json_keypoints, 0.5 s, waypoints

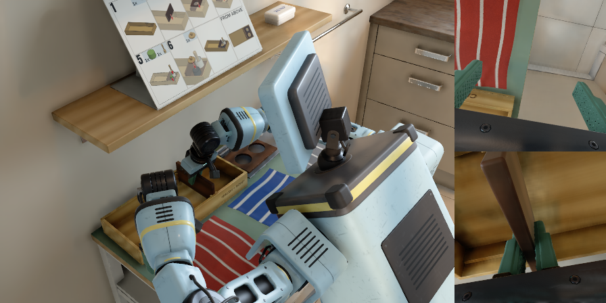R 595 96 70, 33 1 -94, 0 100 1, 12. L 328 407 194, 0 0 -100, 0 100 0, 110. Base. Camera -299 819 1052, 57 -56 -61, -72 -69 -4
{"right": {"points": [555.2, 95.0, 183.6, 594.8, 80.2, 70.2, 594.9, 111.8, 70.5]}, "left": {"points": [328.3, 406.8, 313.7, 328.2, 471.8, 193.7, 328.3, 341.8, 193.7]}, "base": [0.0, 0.0, 0.000]}

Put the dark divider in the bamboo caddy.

{"right": {"points": [555.3, 94.9, 170.8, 594.9, 83.1, 57.4, 595.0, 108.9, 57.7]}, "left": {"points": [328.2, 406.8, 313.7, 328.2, 471.8, 193.7, 328.2, 341.8, 193.7]}}
